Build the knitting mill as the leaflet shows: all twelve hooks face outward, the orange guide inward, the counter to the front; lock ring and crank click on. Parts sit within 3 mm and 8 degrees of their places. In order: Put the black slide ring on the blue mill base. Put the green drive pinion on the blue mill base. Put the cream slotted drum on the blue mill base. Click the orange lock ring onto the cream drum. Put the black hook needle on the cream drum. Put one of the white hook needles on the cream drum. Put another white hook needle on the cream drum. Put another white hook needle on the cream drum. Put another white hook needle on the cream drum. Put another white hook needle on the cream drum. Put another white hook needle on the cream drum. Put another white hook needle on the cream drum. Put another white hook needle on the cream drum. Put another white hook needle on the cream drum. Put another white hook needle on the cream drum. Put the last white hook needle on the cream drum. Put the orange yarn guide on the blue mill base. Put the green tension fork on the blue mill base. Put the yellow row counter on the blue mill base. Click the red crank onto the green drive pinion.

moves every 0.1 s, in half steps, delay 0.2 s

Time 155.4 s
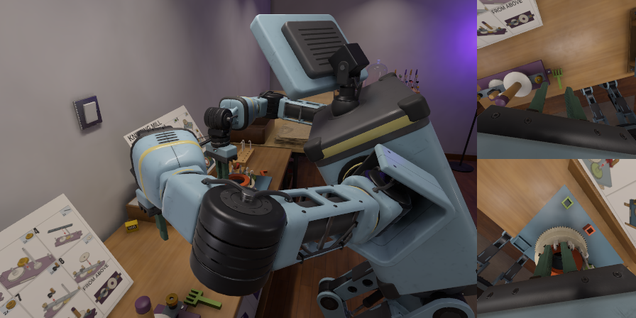C524 R483620473502600499433502574018e531571533 L458609385500600500574500568034e497557319

R514494610501524498500
R515510616501526498500
R515516616502526501500
R514518614502526501500e562506555
R514518614501526498500
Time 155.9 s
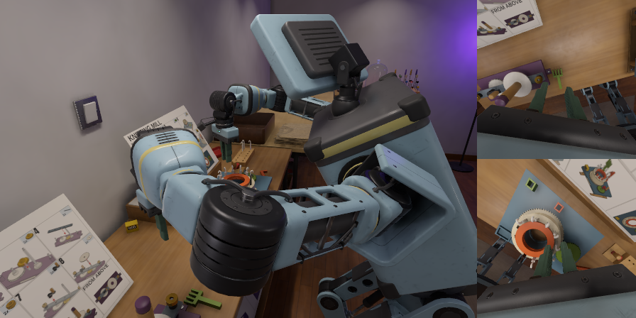C524 R487614497502600498449502586018e543570548 L458609385500600500574500568034e497557319

R514516614501526498500
R514514614502524501500
R515518616502524501500
R515518616501526498500
R515518616501526498500e544506520
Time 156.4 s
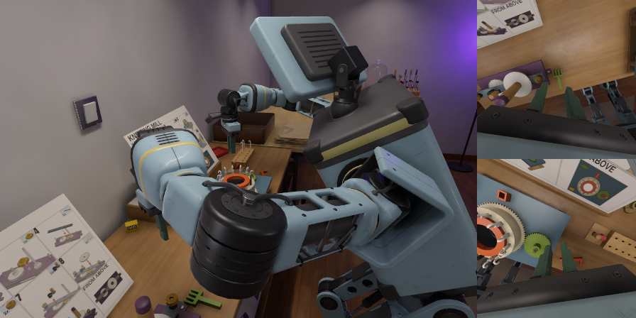C524 R491618528502600499471502596018e560573560 L458609385500600500574500568034e497558319

R514518614502526501500e537500516
R514518614502526501500
R515520616503524499500
R515518616503524499500
R514516614502526501500
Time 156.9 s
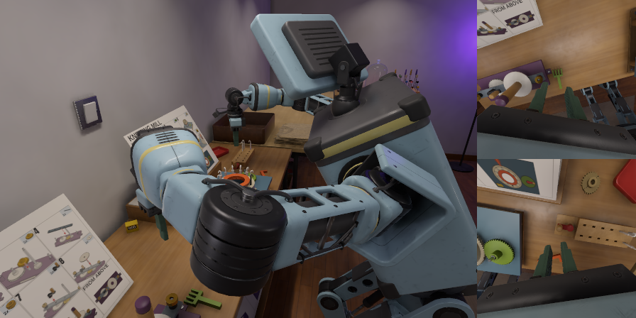C524 R496623559502600499495502600018e571575565 L458609385500600500574500568034e497557319

R514516614500526500500
R514518614502526501500
R513522607502524501500
R511526596502520501500
R508532571503516499500
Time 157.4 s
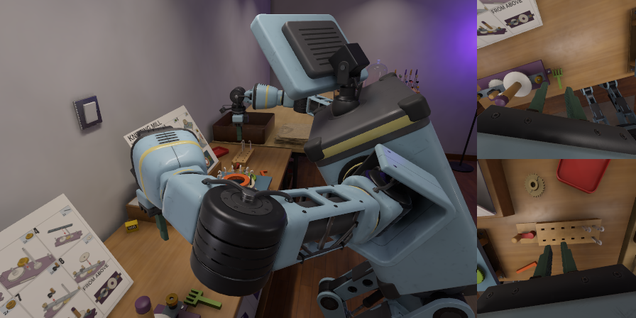C524 R501628590502600498518501598018e572578566 L458609385500600500574500568034e497557319

R503534544503510499500
R500522519
R499508506
hold
hold
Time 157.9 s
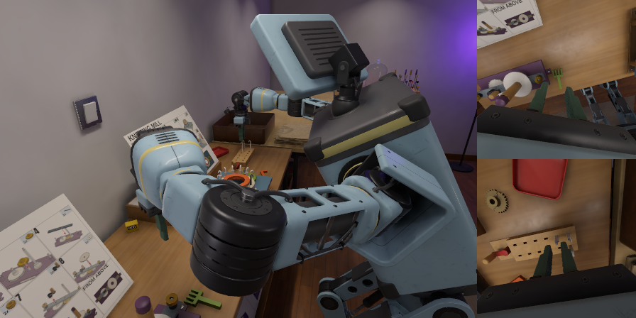C524 R503635607502600499531501595018e565581563 L458609385500600500574500568034e497557319

hold
hold
R501520498500502500500
R502540497
R504546498
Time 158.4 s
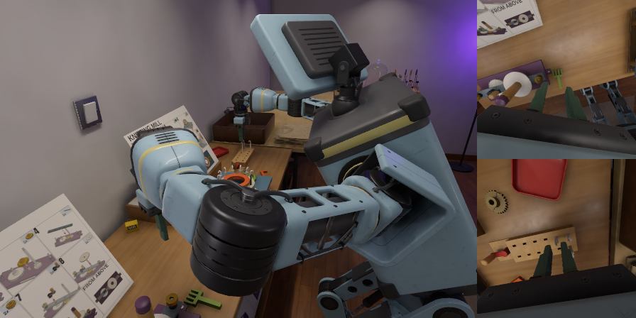C524 R503636607501600499530500595018e565581563 L458609385500600500574500568034e497557319

R500538500
R500522500
hold
hold
R500500500500500500494
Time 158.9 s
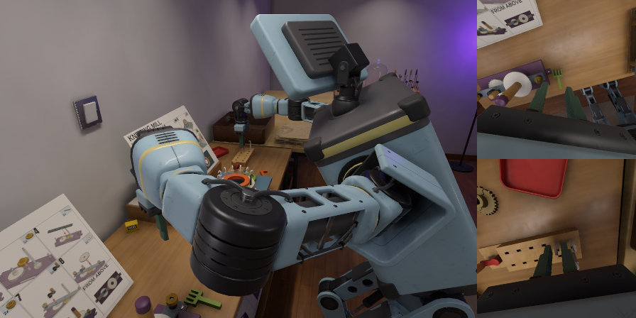C524 R503645606502600499531500595018e566585563 L458609385500600500574500568034e497557319

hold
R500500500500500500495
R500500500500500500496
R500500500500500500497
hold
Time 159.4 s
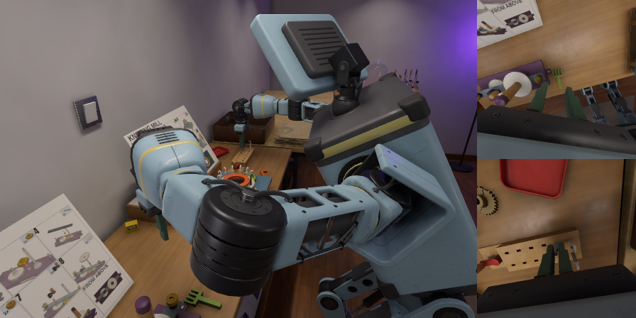C524 R503645606502600499531500595009e566585563 L458609385500600500574500568034e497557319

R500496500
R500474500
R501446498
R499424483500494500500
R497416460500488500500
